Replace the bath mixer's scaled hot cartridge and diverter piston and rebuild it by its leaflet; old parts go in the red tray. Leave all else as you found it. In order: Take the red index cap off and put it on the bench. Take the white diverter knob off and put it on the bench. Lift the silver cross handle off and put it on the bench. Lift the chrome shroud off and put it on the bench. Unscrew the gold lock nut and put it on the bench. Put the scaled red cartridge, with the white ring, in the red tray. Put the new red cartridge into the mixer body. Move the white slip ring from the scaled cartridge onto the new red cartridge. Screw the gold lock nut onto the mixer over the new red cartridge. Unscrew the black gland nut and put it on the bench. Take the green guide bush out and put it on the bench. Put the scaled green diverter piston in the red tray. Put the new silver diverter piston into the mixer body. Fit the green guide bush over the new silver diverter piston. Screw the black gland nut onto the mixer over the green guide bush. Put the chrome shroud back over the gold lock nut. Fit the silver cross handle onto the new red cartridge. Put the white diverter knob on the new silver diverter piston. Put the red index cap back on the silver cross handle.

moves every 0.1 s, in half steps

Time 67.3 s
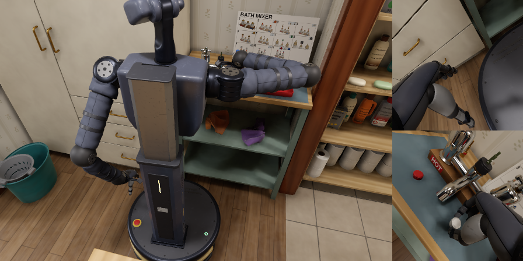C543 R545697554502600499485502599013t516527624i515565625m506545563r490543556l478542551e610638479 L415815476500600500484500401096t515512623i521394624m504394625r487393622l472396602e393695424

Rt500496500i500504500
Rt500494500i500506500m500499505r500498503l500499501
Rm500498507r500499503l501498505
Rt499497500m500498508r500498506l500499504
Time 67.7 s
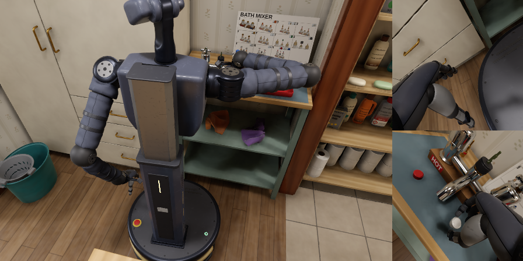C543 R545697554502600499485502599021t516522624i515571625m506544567r490542558l478540553e610638479 L415815476500600500484500401096t515512623i521394624m504394625r487393622l472396602e393695424

Rt499499500m500500506r500499504l500499503
R500496500i499501500l500500502
R500486500m500501502r500500502
R500472500r500500502l501500502
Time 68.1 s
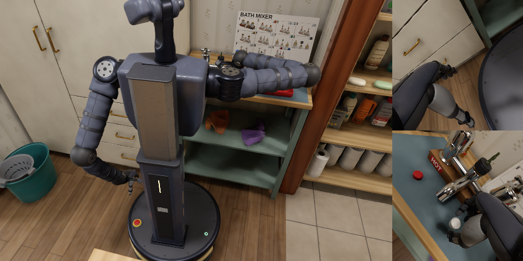C543 R545697554502600499485502599022t515521624i515573625m506544573r490541562l478540556e610638479 L415815476500600500484500401096t515512623i521394624m504394625r487393622l472396602e393695424

R500446500m500500501r500500502
R497422503t500501500r500499503l501499502
R487408515t500506499i501495499r500500501l500500501
R473404529500496500500t500501500i501500500r500500501l500500501
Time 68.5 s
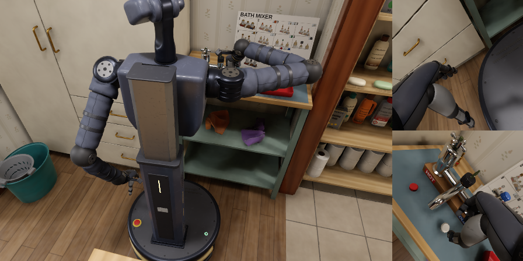C543 R544681555502600499485501599020t515522624i515572625m506544574r490540565l479539559e610634480 L415815476500600500484500401096t515512623i521394624m504394625r487393622l472396602e393695424

R457414547499484502500t500506499i501494499m500500499e477464562
R445428558499476502500t500498501i500501501m500500501e469466574
R437440568502474501500m500500501e463468578
R434450573502474501500
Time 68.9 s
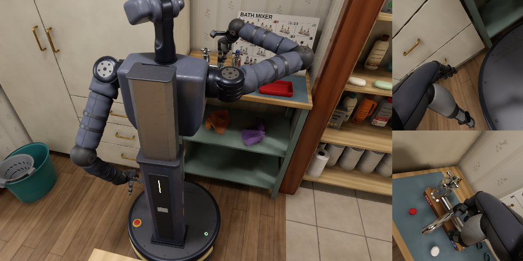C543 R535666565501600499473501596018t515524624i516570625m506543574r490540566l479539559e603627495 L415815476500600500484500401096t515512623i521394624m504394625r487393622l472396602e393695424

R433456575501474503500t500499500
R434458573501474503500
R441464565502476501500
R451476553502480501500
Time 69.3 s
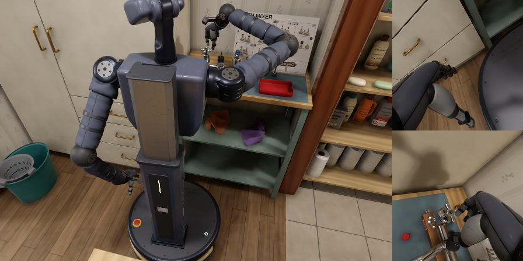C543 R519656582501600499452501588020t515522625i516572626m506544574r490540566l479539559e592623512 L415815476500600500484500401096t515512623i521394624m504394625r487393622l472396602e393695424

R470496534502488501500
R486514516
R498514506
hold
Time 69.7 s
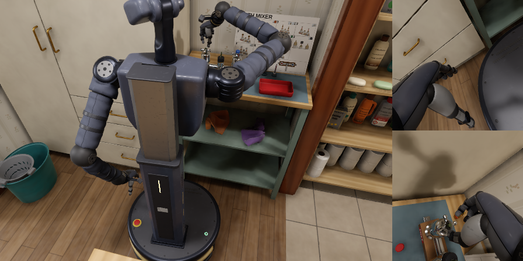C543 R514657587500600500448500585020t515522625i516572626m506544574r490540566l479539559e587624516 L415815476500600500484500401096t515512623i521394624m504394625r487393622l472396602e393695424

hold
hold
R500508500
R500516500499500502500
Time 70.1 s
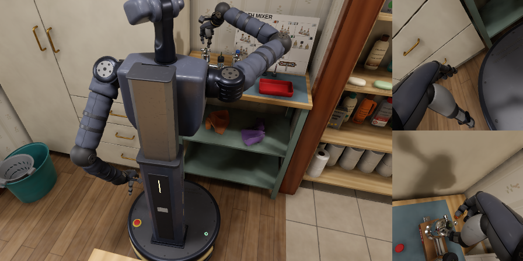C543 R514658587500600500448500585020t515522625i516572626m506544574r490540566l479539559e588624516 L415815476500600500484500401096t515512623i521394624m504394625r487393622l472396602e393695424

R500528500
R500534500
R500528500
R500518500e503500497
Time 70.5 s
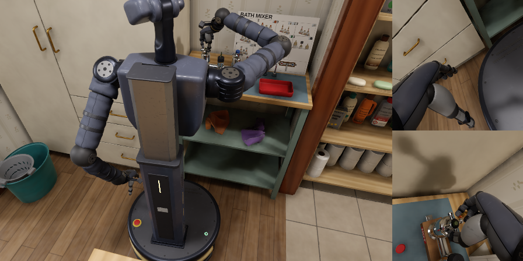C543 R514664587499600500448500585020t515522625i516572626m506544574r490540566l479539559e588627516 L415815476500600500484500401096t515512623i521394624m504394625r487393622l472396602e393695424

R500508500
R500502500
hold
Rt500506500i499494500
hold
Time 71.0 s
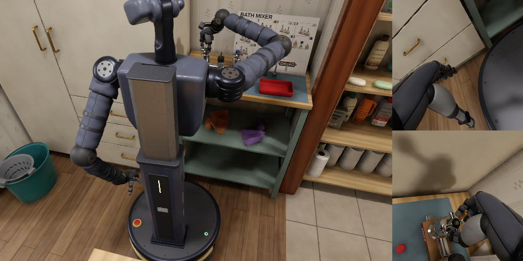C543 R514665587500600500448500585018t515523625i515570626m506544574r490540566l479539559e589627516 L415815476500600500484500401096t515512623i521394624m504394625r487393622l472396602e393695424

Rt500505500i500494500
Rt500505500i501493500
Rt500505500i501493500
Rt500500499i501493500
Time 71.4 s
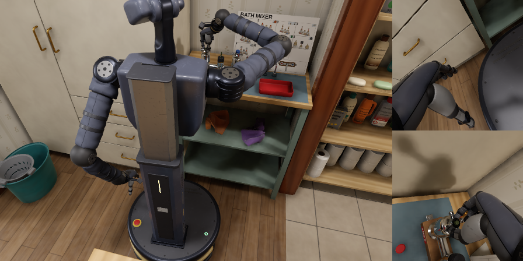C543 R514665587500600500448500585009t515529625i515563626m506544574r490540566l479539559e589627516 L415815476500600500484500401096t515512623i521394624m504394625r487393622l472396602e393695424

Rt500505498i500494498m500500499
Rt501511497i502489496m500500497r500500497l500500498
Rt501517495i502486494l501500497
Ri502487495m500500497r500500497
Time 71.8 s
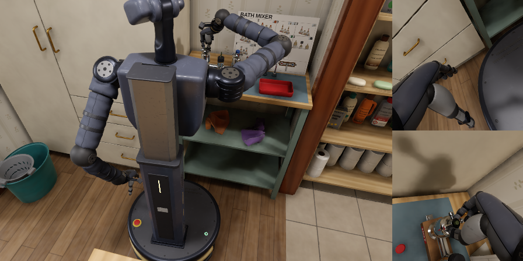C543 R514665587500600500448500585008t515529624i516561625m507544572r490540563l479539557e589627516 L415815476500600500484500401096t515512623i521394624m504394625r487393622l472396602e393695424

Ri502486495m500500497r500500497l501501497
Rt502515496m500500497
Rm500500497r500500497l500500498
Rm500500497r500500497l500500498
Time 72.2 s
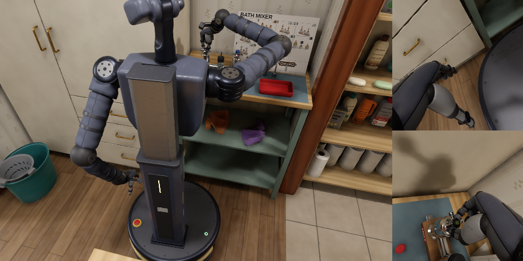C543 R514665587500600500448500585008t515529624i515561625m507544569r490540561l479540555e589627516 L415815476500600500484500401096t515512623i521394624m504394625r487393622l472396602e393695424

hold
R500494500m500500497r500501498l500501498
R500486500
R500474500m500500497r500501498
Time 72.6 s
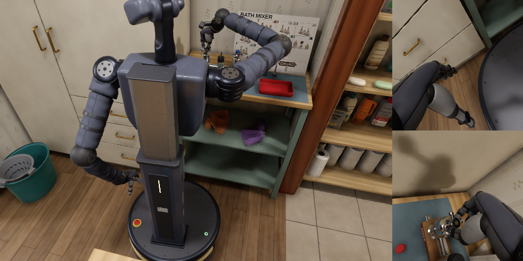C543 R514663587500600500448500585008t515529624i515561625m507544565r490541558l479541552e588626516 L415815476500600500484500401096t515512623i521394624m504394625r487393622l472396602e393695424

R500458500
R497452497m500501498r499501499l500501499
R491458491
R477482480
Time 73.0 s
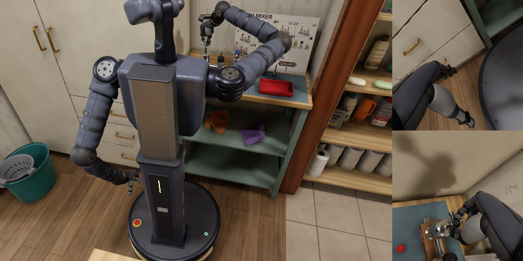C543 R514656587499600500448500585008t515529624i515561625m507545563r490542556l478541551e587623516 L415815476500600500484500401096t515512623i521394624m504394625r487393622l472396602e393695424

R458512467
R446538454
R437550448
R441560451e487512515
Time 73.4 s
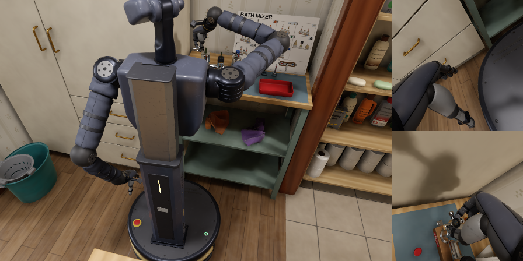C543 R503661577500600500448500585009t515529624i515561625m507545562r490542556l478542551e586624518 L415815476500600500484500401096t515512623i521394624m504394625r487393622l472396602e393695424

R449570458e486520516
R460578468e489530515
R473582479e492536512
R485584487e497544508
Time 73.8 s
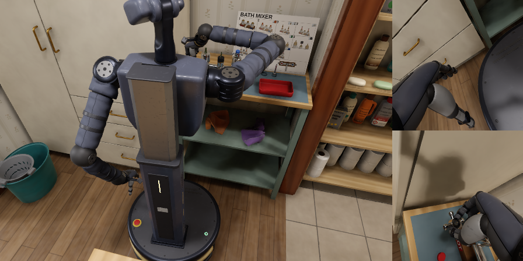C543 R494677570500600500448500585009t515529624i515561625m507545562r490542556l478542551e583629521 L415815476500600500484500401096t515512623i521394624m504394625r487393622l472396602e393695424

R494584494e499544504
R499578497
R500564500
R500546500
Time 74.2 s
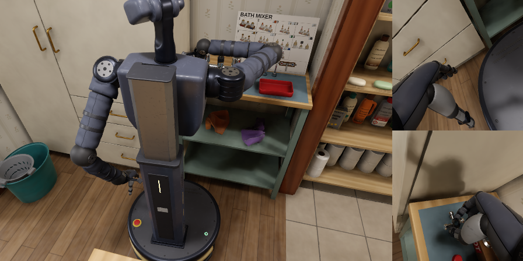C543 R493694569500600500448500585009t515529624i515561625m507545562r490542556l478542551e583638521 L415815476500600500484500401096t515512623i521394624m504394625r487393622l472396602e393694424

R500530500
R500516500
hold
hold
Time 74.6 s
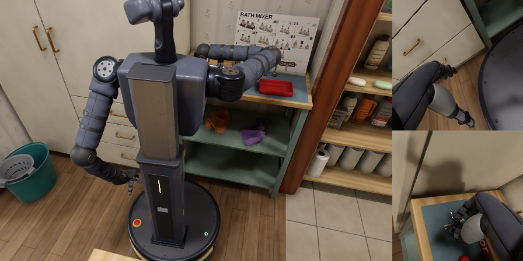C543 R493698569500600500448500585009t515529624i515561625m507545562r490542556l478542551e583641521 L415815476500600500484500401096t515512623i521394624m504394625r487393622l472396602e393694424

hold
Rt502512497i502489497r500501500
Rt500504499i500496499
Rt500499500i500501500r500499500
Rt500498500i500502500r500499500
Rt500497500i500503500
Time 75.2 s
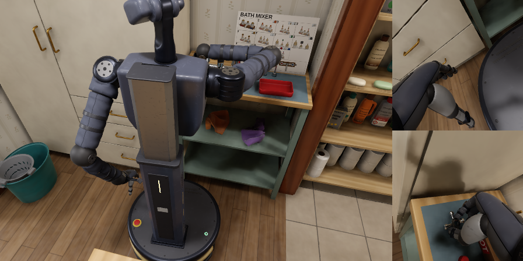C543 R493698569500600500448500585011t515528624i515563626m507545562r490542556l478542551e583641521 L415815476500600500484500401096t515512623i521394624m504394625r487393622l472396602e393694424

Rt500496500i500504500
Rt500494500i500508500m500499505r500500503l500499504
Rt500496500m500499506r500499504l500499503
Rm500500506r500499507l501498506
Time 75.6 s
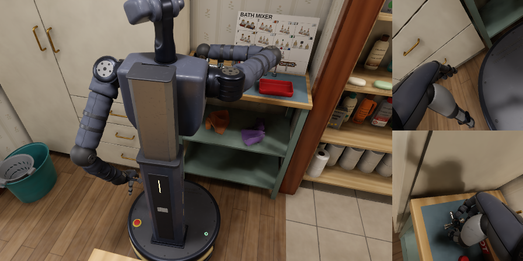C543 R493698569500600500448500585019t515523624i515570626m507544565r490541558l478541553e583641521 L415815476500600500484500401096t515512623i521394624m504394625r487393622l472396602e393694424

Rm499500506l500499503
Rm499500505r500500504l500500503
R500488500m500500502r500500502l500500502
R502472501m500500502r500500502l501499502
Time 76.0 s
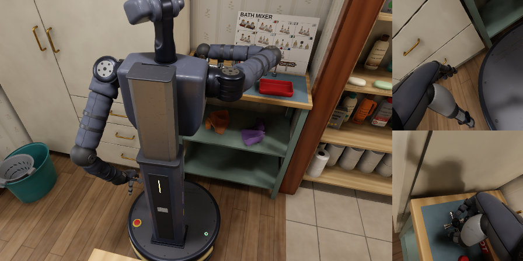C543 R493697569500600500448500585021t515522624i515572626m506544572r490540565l478540558e583641521 L415815476500600500484500401096t515512623i521394624m504394625r487393622l472396602e393694424

R504448501l501500501
R507428504t500496500i500504500l501500501e504454495
R516412514t500488500i499512500
R528406524t500487500i499512499
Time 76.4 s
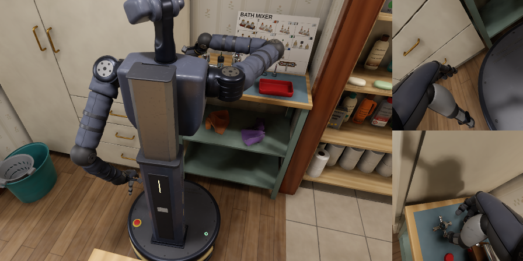C543 R495683571499600500448500585029t515517624i515577626m506544574r490540566l479539559e584632520 L415815476500600500484500401096t515512623i521394624m504394625r487393622l472396602e393694424

R543412535
R553418545i500503500
R558424549
R558430547
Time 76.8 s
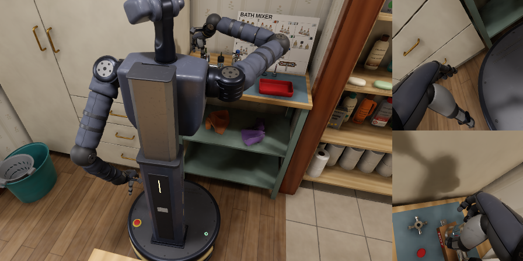C543 R505665580499600500448500585042t515508624i515586625m506544574r490540566l479539559e587625517 L415815476500600500484500401096t515512623i521394624m504394625r487393622l472396602e393694425

R550446540
R538466532
R523506520e504498495
R511540510
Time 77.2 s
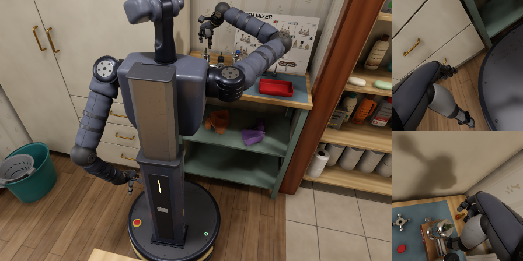C543 R514658587499600500448500585042t515508624i515586626m506544574r490540566l479539559e588623516 L415815476500600500484500401096t515512623i521394624m504394625r487393622l472396602e393694424

R503562503
R500568500
R500556500
R500534500
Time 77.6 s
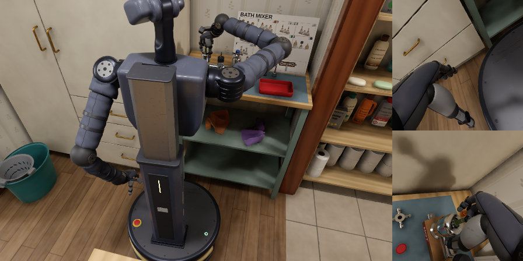C543 R514671587499600500448500585042t515508624i515586626m506544574r490540566l479539559e589629515 L415815476500600500484500401096t515512623i521394624m504394625r487393622l472396602e393695424

R499516497
hold
Rm500499501
R498500499t500505500i500497500
Rt500506500i500496500
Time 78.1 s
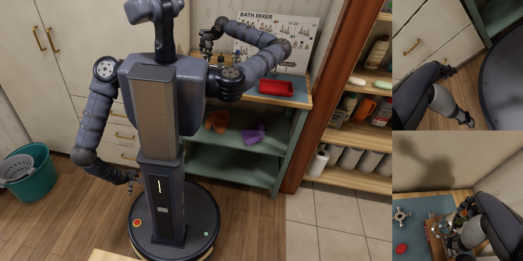C543 R514673587499600500448500585040t515509624i515585626m506543574r490540566l479539559e589630515 L415815476500600500484500401096t515512623i521394624m504394625r487393622l472396602e393695424

Ri500496500
Rt500504500i500495500
Rt500503500i500495500
Rt500503500i500495500
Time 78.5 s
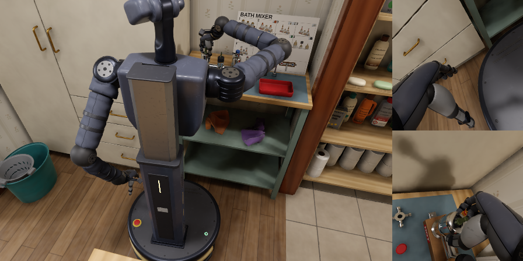C543 R514673587499600500448500585031t515515624i515578626m506543574r490540566l479539559e589630515 L415815476500600500484500401096t515512623i521394624m504394625r487393622l472396602e393695424

Rt500498500i500494500
Rt500502500i500497500
Rt501510499i501491499m500500498r500500498l500500499
Rt502518497i502486497m500500497r500500497l500500497
Rt501518497i502484496m500500497r500500497
Rt501519497i502482496m500500497r500500497l501500497
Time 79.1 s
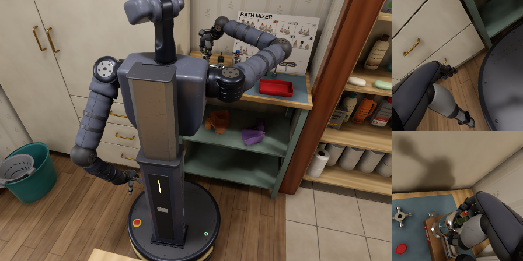C543 R514673587499600500448500585028t515516624i515575625m506544572r490540563l479539557e589630515 L415815476500600500484500401096t515512623i521394624m504394625r487393622l472396602e393695424

Rm500500497r500500497
Rm500500497r500500497l501501498
Rm500500497r500500497l500500498
hold
R499490497m500500497r500501497l500500498
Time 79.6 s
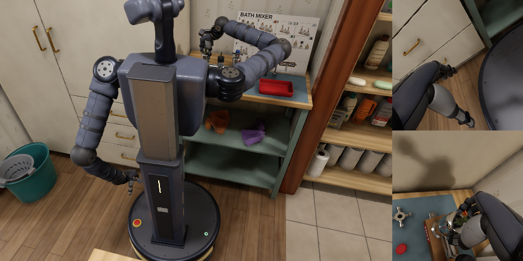C543 R514673587499600500448500585028t515516624i515575625m506544569r490540559l479540554e589630515 L415815476500600500484500401096t515512623i521394624m504394625r487393622l472396602e393695424

R499478497
R498460499
R498444499m501500497r500501499l500501499
R500424500e494460500
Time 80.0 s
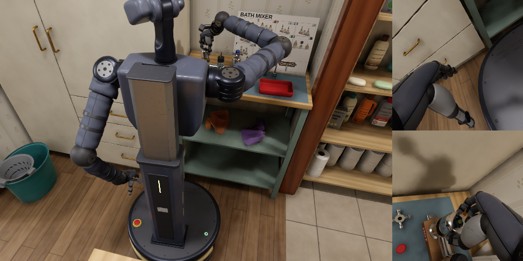C543 R514667587499600500448500585028t515516624i515575625m506544566r490541557l479540552e589627516 L415815476500600500484500401096t515512623i521394624m504394625r487393622l472396602e393695424

R503410499
R504422493500498500500m500501498r499501499l500501499
R511452485500494500500
R528488465500486500500
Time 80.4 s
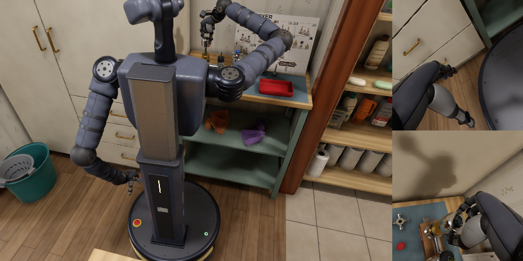C543 R515650586499600500446500584029t515516624i515575625m507545563r490542556l478542551e588620515 L415815476500600500484500401096t515512623i521394624m504394625r487393622l472396602e393694424

R546518444500478500500
R557534430500472500500
R561538423500468500500
R564542427498468499500
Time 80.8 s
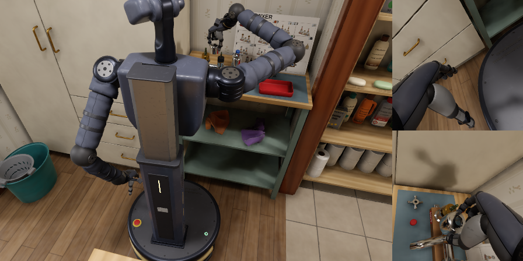C543 R527656572500600501431499572029t515516624i515575625m507545563r490542556l478542551e600627501 L415815476500600500484500401096t515512623i521394624m504394625r487393622l472396602e393694424

R567544432498466499500e544528420
R573546438497464501500
R579546446497464501500
R583546458498464499500
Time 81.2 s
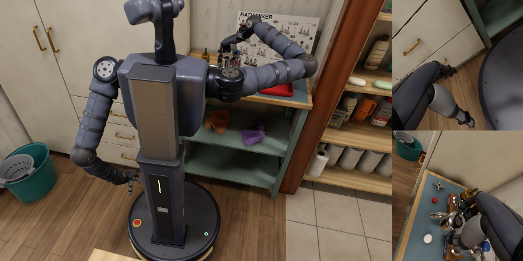C543 R540664560500600500416500555029t515516624i515575625m507545563r490542556l478542551e608633485 L415815476500600500484500401096t515512623i521394624m504394625r487393622l472396602e393695424

R584546469500464500500
R577550477500464500500
R569558483498466499500
R553568486498474499500
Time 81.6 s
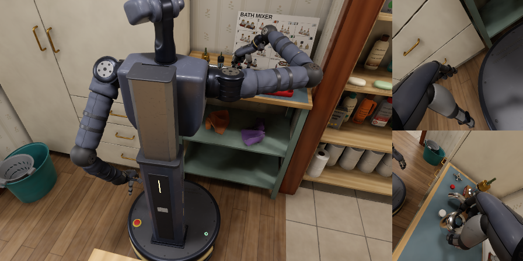C543 R558675554499600500405499531029t515516624i515575625m507545563r490542556l478542551e611638477 L415815476500600500484500401096t515512623i521394624m504394625r487393622l472396602e393695424

R539572490500486500500
R523568495e501510490
R509558497501498498500e500504500
R502540501
